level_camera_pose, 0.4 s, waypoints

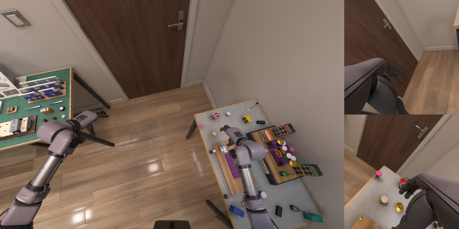R 329 797 159, 0 100 1, -20 -1 98, 77, tips 15 -1 124, 25 92 126, 5 90 125, -11 40 66, -27 37 59. L -392 677 204, 0 100 0, -38 0 -93, 96, tips 15 12 123, 26 -105 124, 5 -106 125, -16 -106 122, -40 -102 103. Base. Head 0 69. Camera 1707, 0 93 36, 100 0 0
R582699290500600501480499598077t500500500i500500500m500500500r500500500l500500500 L402669301500600500462500407096t500500500i500500500m500500500r500500500l500500500 B500500500 E500500

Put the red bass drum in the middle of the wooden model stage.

R579702315500600501464499593055t500511500i499491500m500488500
